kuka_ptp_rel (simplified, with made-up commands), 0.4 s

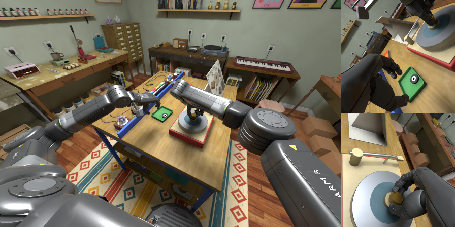R joints 87 -13 -92 52 54 -100 109, 544 72 135, 1 0 -100, 68 -73 0, 23, tips 15 28 125, 24 66 126, 6 67 126, -10 40 66, -21 39 59. L joints 35 65 -30 118 56 -57 9, 477 292 163, 31 5 -95, -83 50 -25, 44, tips 15 -17 124, 23 -77 125, 6 -76 125, -10 -40 66, -21 -39 60. Torso joints 329. Base. Camera 58 33 579, 69 25 -68, 34 -94 0

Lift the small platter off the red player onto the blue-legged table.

R: PTP_REL {A1 1.49, A2 13.03, A3 -1.92, A4 20.49, A5 -1.15, A6 16.34, A7 -19.67}
R: GRIP(6.7)
R: SET_thumb({thumb_x 1.6, thumb_y 10.8, thumb_z -4.0})
R: SET_index({index_x -0.6, index_y -2.3, index_z -1.9})
R: SET_middle({middle_x 0.1, middle_y -2.1, middle_z -2.7})
R: SET_ring({ring_x 0.1, ring_y 0.0, ring_z -3.0})
R: SET_little({little_x 0.7, little_y 0.0, little_z -3.1})
L: PTP_REL {A1 0.16, A2 0.00, A3 0.04, A4 0.03, A5 0.11, A6 -0.16, A7 -0.02}
L: GRIP(44.4)
SET_torso({t1 -1.0})
